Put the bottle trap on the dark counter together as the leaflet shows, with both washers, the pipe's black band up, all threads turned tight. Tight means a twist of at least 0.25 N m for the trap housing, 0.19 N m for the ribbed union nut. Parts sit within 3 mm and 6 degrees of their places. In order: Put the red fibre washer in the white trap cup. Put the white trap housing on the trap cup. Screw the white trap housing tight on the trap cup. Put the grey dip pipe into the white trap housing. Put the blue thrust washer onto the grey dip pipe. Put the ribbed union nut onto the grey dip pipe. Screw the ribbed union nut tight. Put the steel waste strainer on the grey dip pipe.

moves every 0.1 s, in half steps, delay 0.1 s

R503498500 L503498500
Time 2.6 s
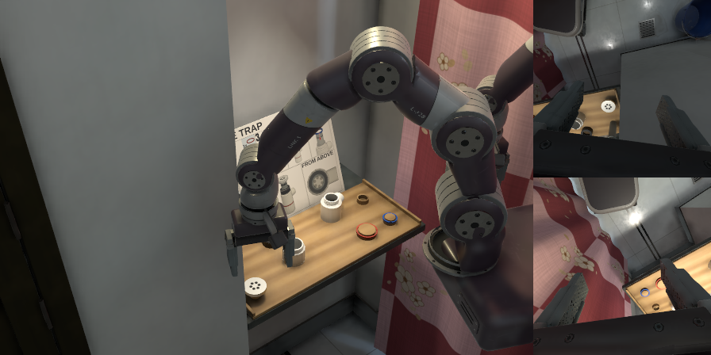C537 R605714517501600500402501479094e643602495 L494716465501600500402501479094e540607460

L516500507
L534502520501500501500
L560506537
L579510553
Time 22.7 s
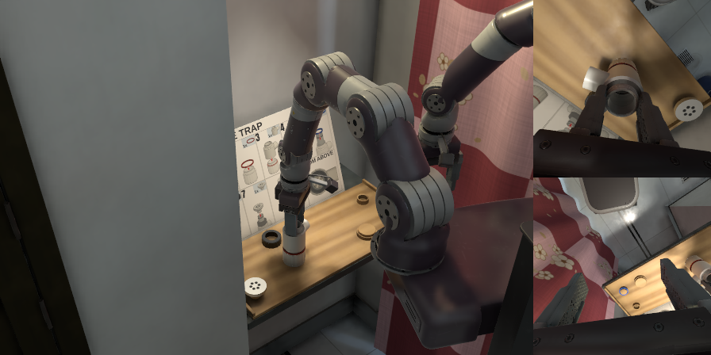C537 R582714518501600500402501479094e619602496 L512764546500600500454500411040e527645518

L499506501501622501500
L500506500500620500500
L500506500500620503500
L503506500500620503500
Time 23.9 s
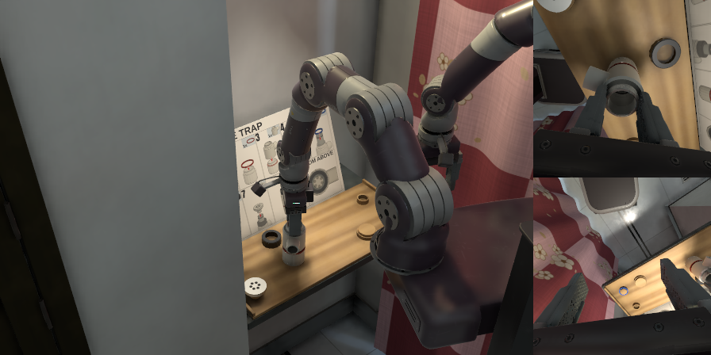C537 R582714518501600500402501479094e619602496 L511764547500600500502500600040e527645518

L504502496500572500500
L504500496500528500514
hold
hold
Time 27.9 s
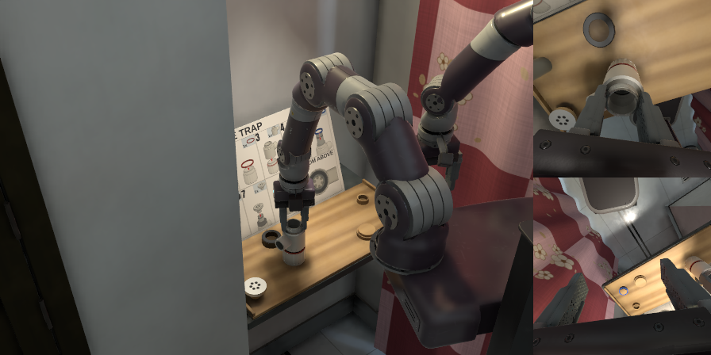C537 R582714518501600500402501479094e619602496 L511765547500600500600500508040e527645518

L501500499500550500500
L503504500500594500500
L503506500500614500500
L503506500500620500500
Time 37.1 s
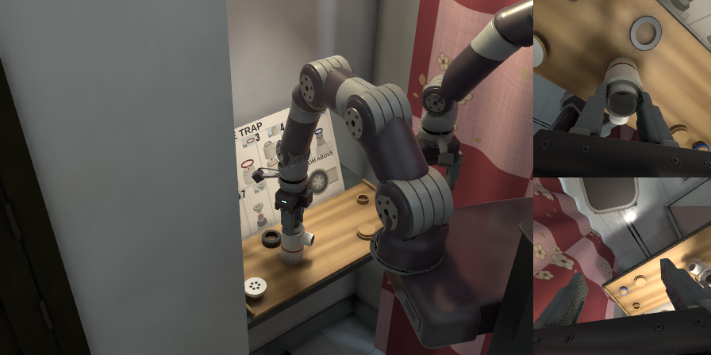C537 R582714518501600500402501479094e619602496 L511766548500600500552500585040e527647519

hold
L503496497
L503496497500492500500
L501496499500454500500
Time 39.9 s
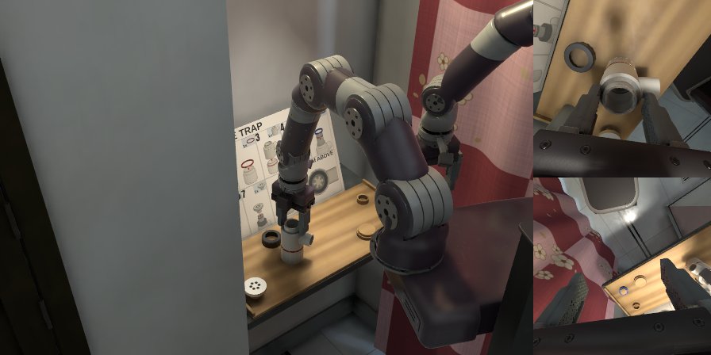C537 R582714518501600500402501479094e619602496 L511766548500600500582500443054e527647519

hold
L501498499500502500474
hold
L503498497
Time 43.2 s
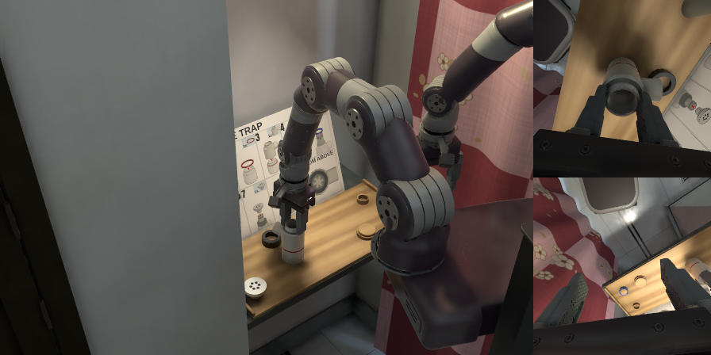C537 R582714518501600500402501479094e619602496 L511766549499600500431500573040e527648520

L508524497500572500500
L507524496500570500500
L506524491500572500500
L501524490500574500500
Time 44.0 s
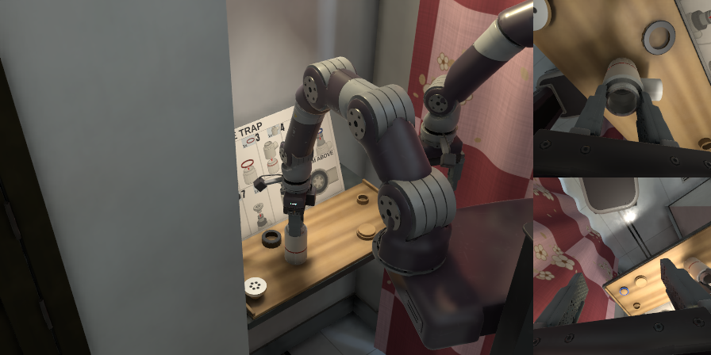C537 R583714518501600500402500479094e619602496 L513766548500600500522500598040e527648520

hold
hold
hold
L503500500
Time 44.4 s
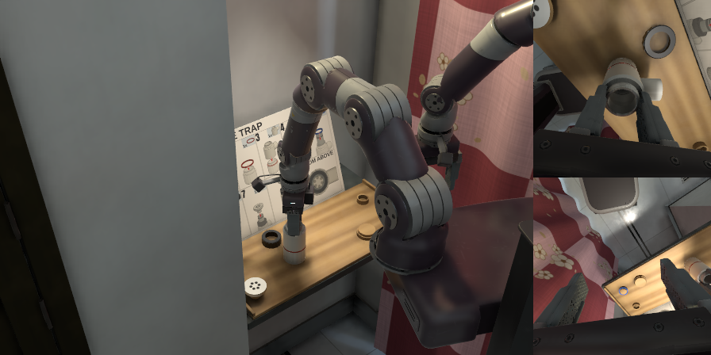C537 R582714519501600500402501479094e619602496 L512766548501600499514501599040e527647519

L504492496
L511484489501500501500
L523486477
L530494470
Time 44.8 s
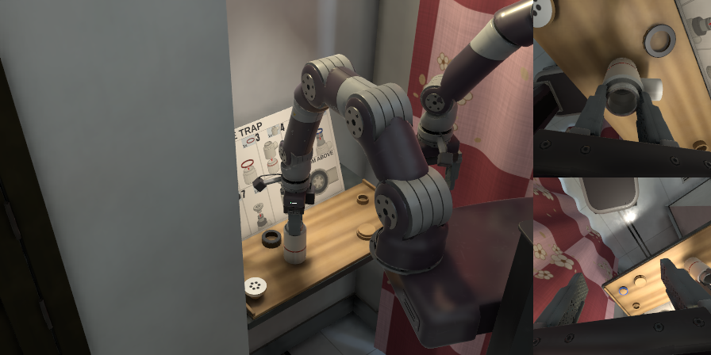C537 R581714519501600499402501479094e619602496 L513765547500600500514500599040e528646519

L523504474
L511510489
L504510496
hold
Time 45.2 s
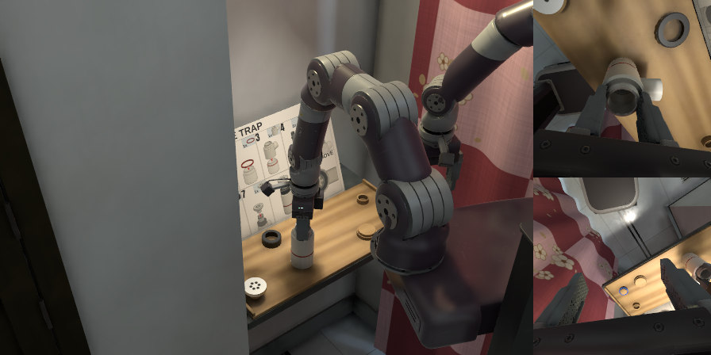C537 R582714518501600500402501479094e619602496 L517766543500600500514500599040e530644518

hold
hold
L501500499501500501513
hold
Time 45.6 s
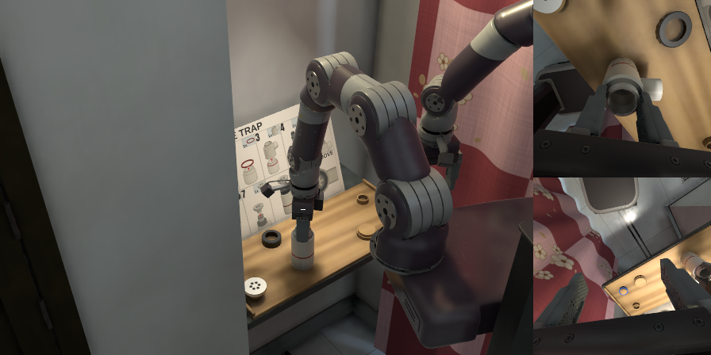C537 R582714518501600500402501479094e619602496 L517766543500600500514500599040e530645518

hold
hold
L501494499
L501472499500492500500
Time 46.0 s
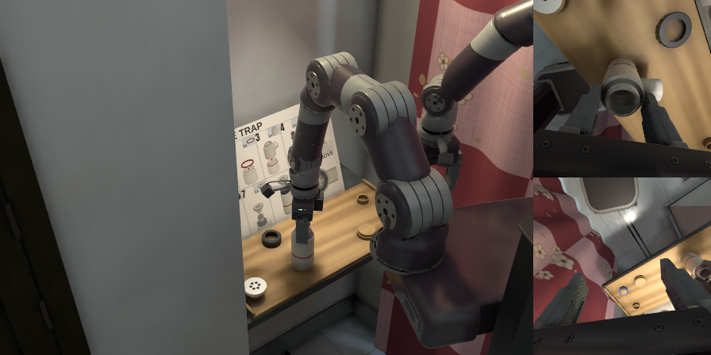C537 R582714518501600500402501479094e619602496 L517767543500600500514500599053e530645518

L503450497500480500500
L503438497501450499500
L500434497501420499500
L494436497500406500500
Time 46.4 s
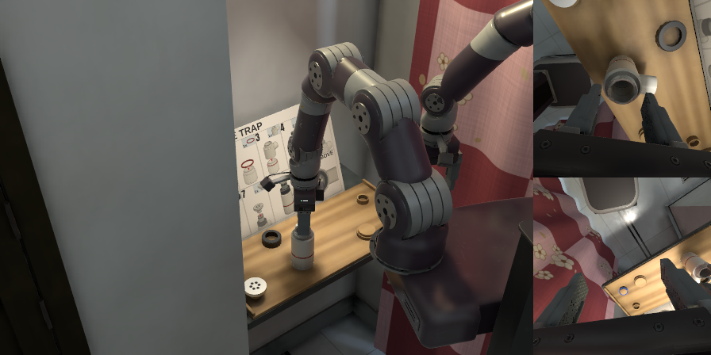C537 R582714518501600500402501479094e619602496 L517758543500600501495499600053e531637515

L490442499499404499500
L487448499500402497500
L484454499499404499500
L480460497499404499500
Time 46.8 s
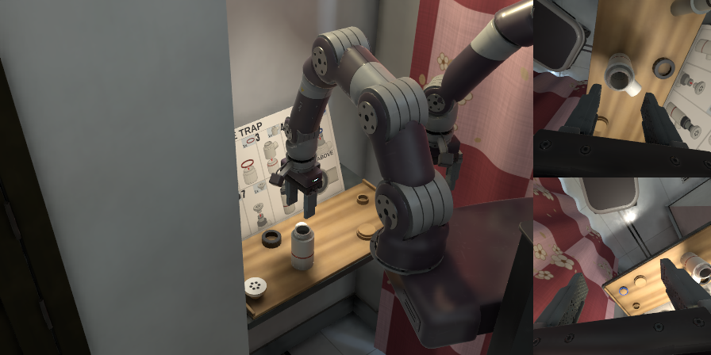C537 R582714518501600500402501479094e619602496 L515745543500600501431499572053e532628510

L476466496500404500500
L470474496500406500500
L467482496501406499500
L462490496501404499500
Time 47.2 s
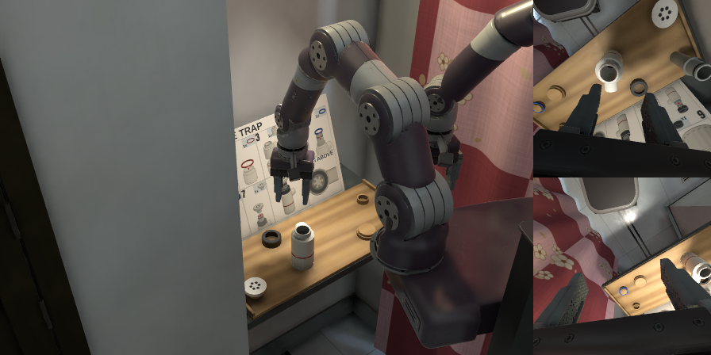C537 R582714518501600500402501479094e619602496 L509738542500600500400500509053e530624507

L456496496500404500500
L450506496500404500500
L446514495500404500500
L441522495500404500500
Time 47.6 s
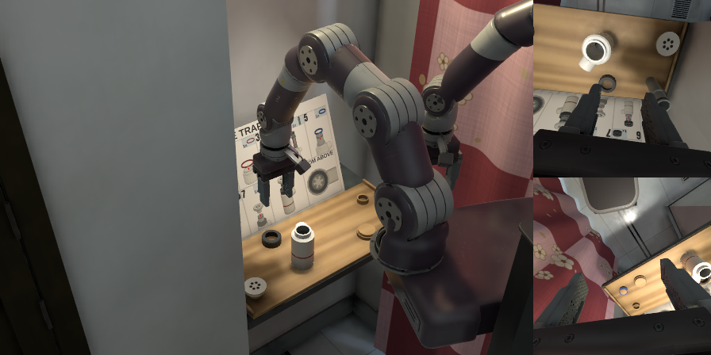C537 R582714518501600500402501479094e619602496 L500738542500600500419500441053e525626506

L438526495500406500500
L435528495501406501500
L436528493501404501500
L441530495501404501500
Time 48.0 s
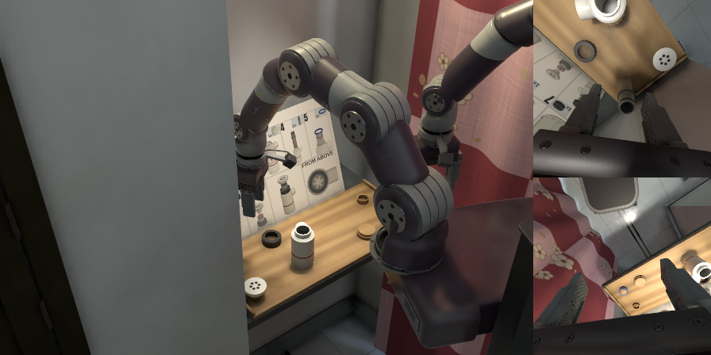C537 R582714518501600500402501479094e619602496 L486744541500600500478500403053e516633506

L445530496501408501500
L459528496501426501500
L476522499501448501500
L492512497501472501500
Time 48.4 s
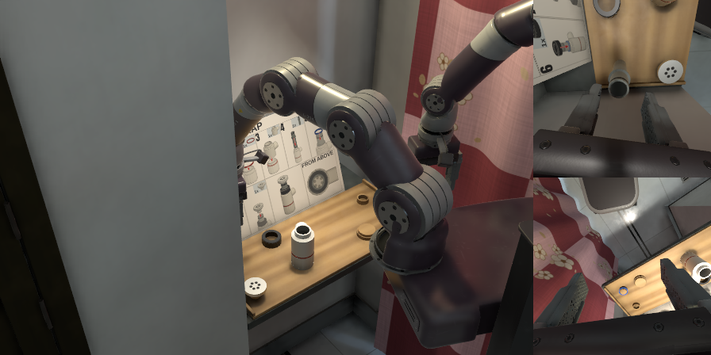C537 R582714518501600500402501479094e619602496 L474750540500600500542500409053e508642506

L500502497
hold
hold
hold
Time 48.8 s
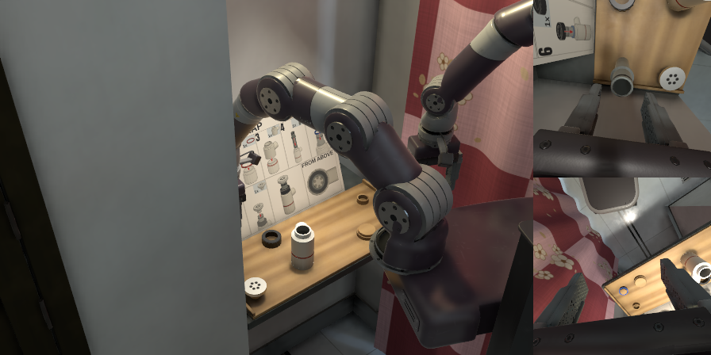C537 R582714518501600500402501479094e619602496 L472752540500600500553500415053e507644506

hold
L506516503
L509536506
L506546503
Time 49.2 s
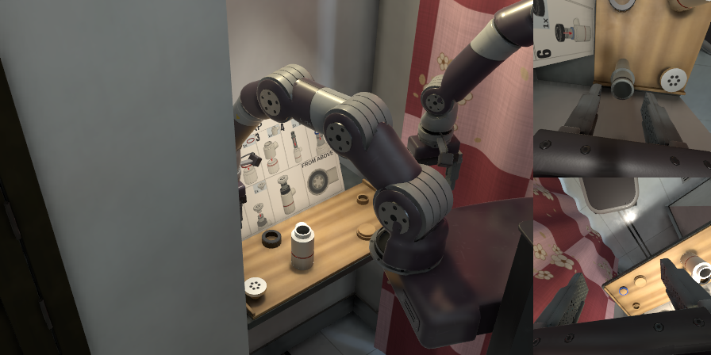C537 R582714518501600500402501479094e619602496 L473755541500600500553500415053e507645507

L503548500
L501540499
L501526499
L503512497
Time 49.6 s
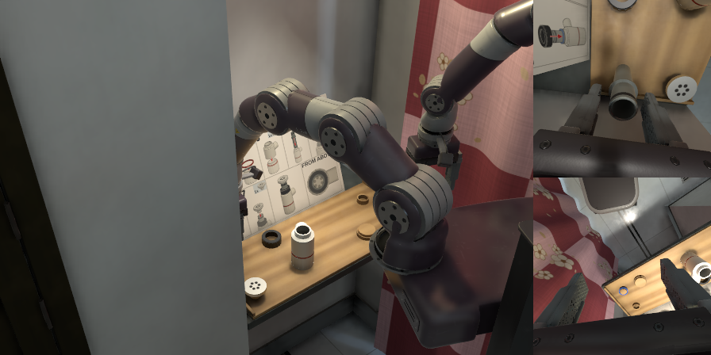C537 R582714519501600500402501479094e619602496 L473765541500600500553500415053e506654509

hold
hold
hold
L503498500500498500468
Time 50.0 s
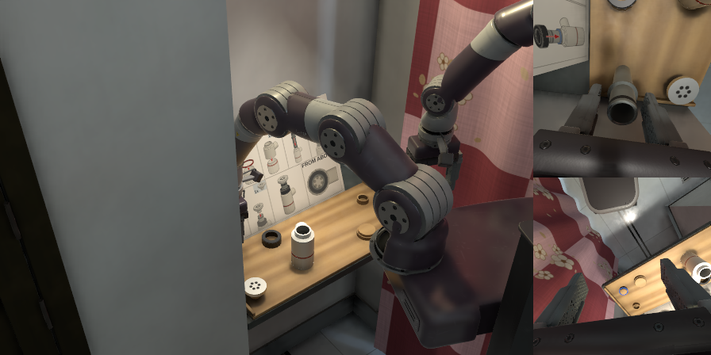C537 R582714518501600500402501479094e619602496 L473766541500600500552500415053e506655509

hold
L501496499
hold
L501488499
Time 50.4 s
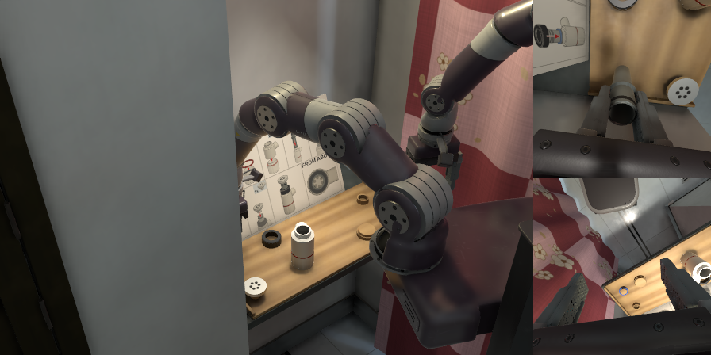C537 R582714518501600500402501479094e619602496 L473766541500600500553500415031e506655509

L501470499
L504456499
L504450499
L510438499
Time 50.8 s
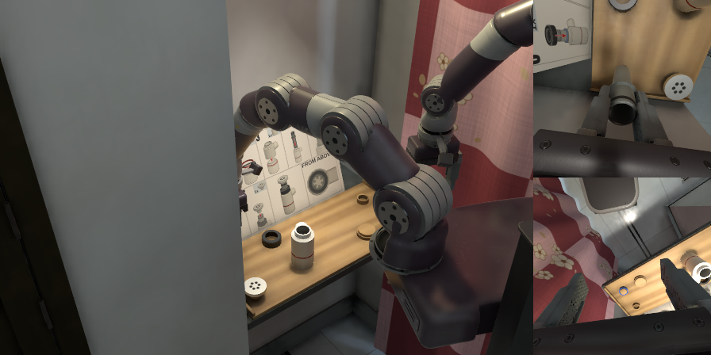C537 R582714518501600500402501479094e619602496 L473759541500600500553500415031e506651508

L523422500
L540416500
L561422501
L578434501
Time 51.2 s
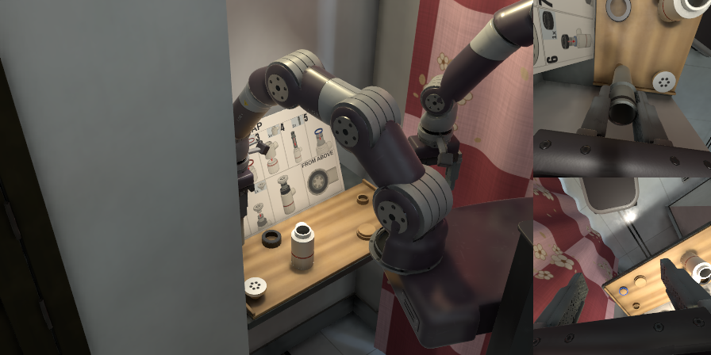C537 R582714518501600500402501479094e619602496 L479744541499600501553501415031e511638506

L588446503
L593456502
L598464504
L599472502
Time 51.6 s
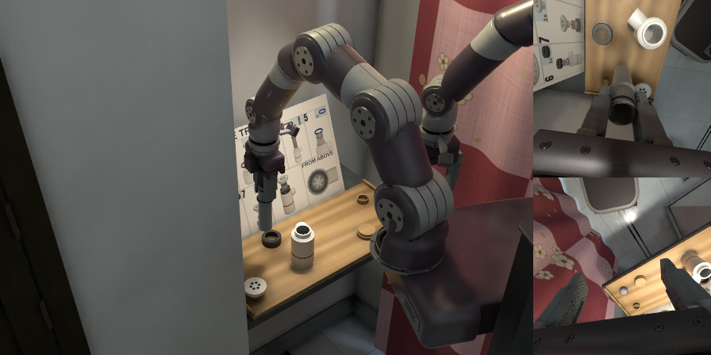C537 R582714518501600500402501479094e619602496 L497733542499600501553501415031e523625504

L599480502
L583496501
L557514500
L528522500
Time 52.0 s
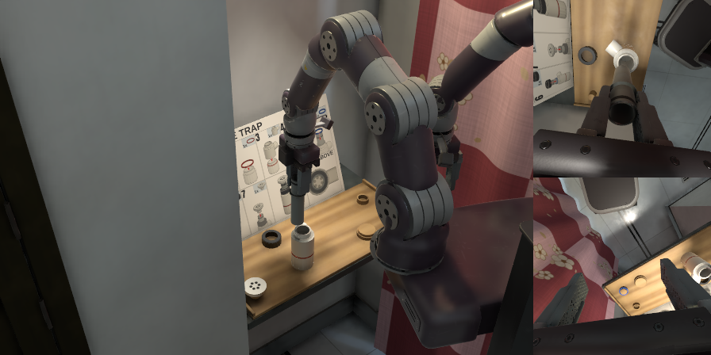C537 R582714518501600500402501479094e619602496 L515731543499600500553501415031e535618504

L511512500
hold
hold
hold
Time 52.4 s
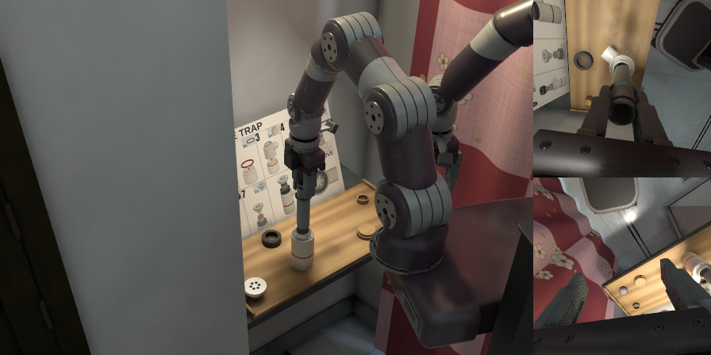C537 R582714519501600500402501479094e619602496 L517733543500600500553500415031e536620505

hold
hold
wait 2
L504498499
hold
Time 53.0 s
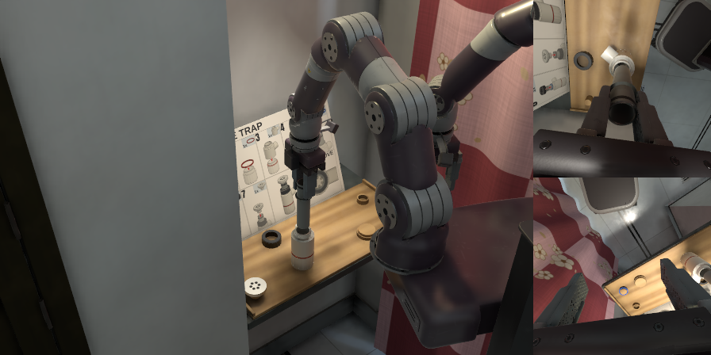C537 R582714519501600500402501479094e619602496 L517733543500600500553500415031e536620505

hold
L503512500
L501526501
L503530500
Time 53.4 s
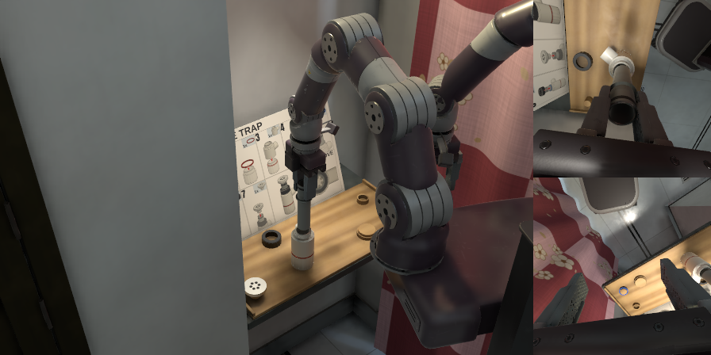C537 R582714518501600500402501479094e619602496 L518735543500600500553500415031e535621506

L501532499
L501546499
L503562497
L504570499
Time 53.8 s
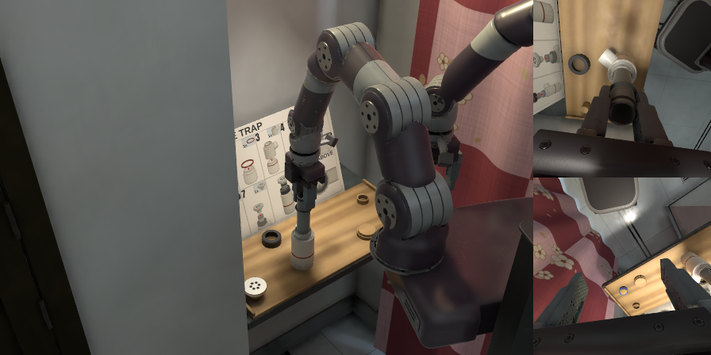C537 R582714518501600500402501479094e619602496 L517745543500600500553500415031e534626510

L504570499
L501556499
L501540499
L503520497
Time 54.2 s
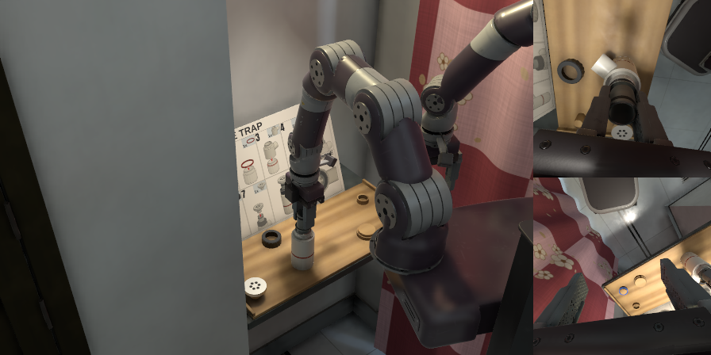C537 R582714519501600500402501479094e619602496 L517759543500600500553500415031e531637516

hold
hold
hold
R518498501 L503498500500500500513
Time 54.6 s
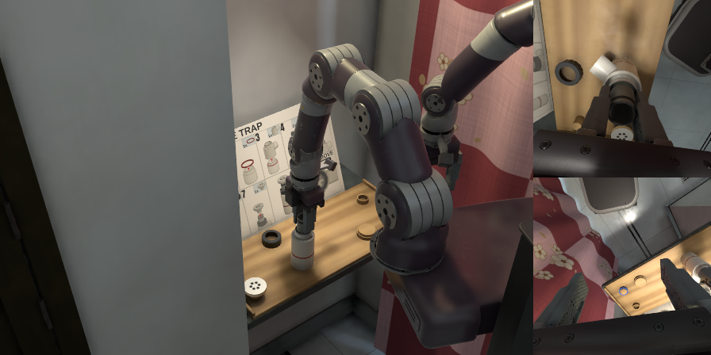C537 R582714518501600500402501479094e619602496 L517760543500600500553500415031e531640516

R541498504 L503494500
R569500507 L503474497
R591500508 L504448499500504500500
R600498510 L510428501500522500500
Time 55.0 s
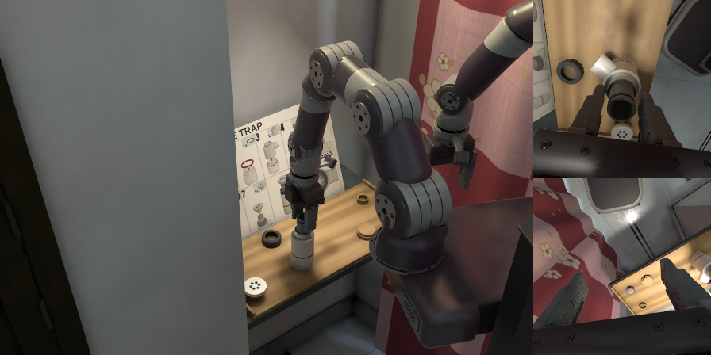C537 R592715520500600499402500479094e624601496 L517757543500600500553500415044e531638516

R598498510 L520426508500544500512
R578498507 L541456524500566500500
R552500504 L562490537499578501500
R527500504 L572522544499578501500
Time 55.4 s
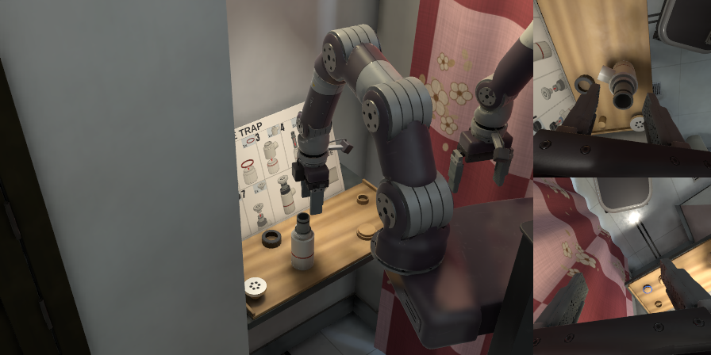C537 R610714522500600499402499479094e634598495 L524745547500600501518501402056e536628512

L575540546500572500500
L578548546499566499500
L579548545501564499500
L578548544501564499500
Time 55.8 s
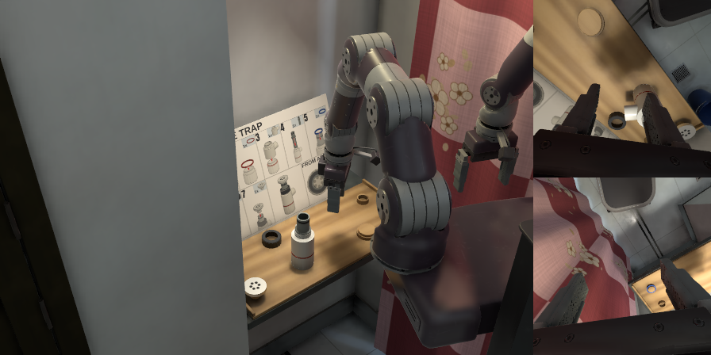C537 R612714522501600499402500479094e636597495 L540754557499600499466499406056e546636520

L578548544501564499500
L578548546501564499500
L578550546501566499500
L577550545503566500500
